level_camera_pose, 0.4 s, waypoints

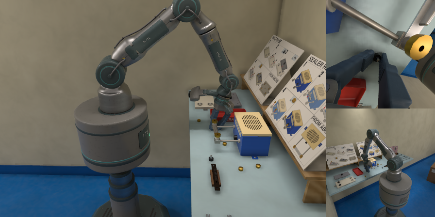R 217 629 1070, -26 96 -3, -96 -27 -9, 18. Base. Camera 644, -2 43 90, 100 5 0
R554657518474596497404473491018 B500500500

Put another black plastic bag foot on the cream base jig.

R554654518474596497404473491013
